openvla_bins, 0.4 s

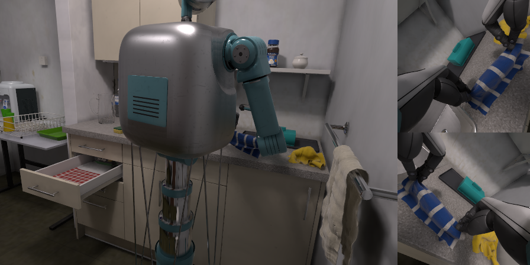R 303 15 1189, -3 96 27, 51 -21 83, 0, tips 13 47 123, 21 44 124, 4 50 127. L 176 -17 1290, -3 96 27, -75 16 -64, 0, tips 15 -40 124, 22 -52 126, 4 -48 125. Base. Camera 706, 5 -97 -25

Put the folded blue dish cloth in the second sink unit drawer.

135 148 144 128 128 130 0 128 128 128 128 128 128 128 128 128 135 149 144 128 127 130 0 128 128 128 128 128 128 128 128 128 128 128 128
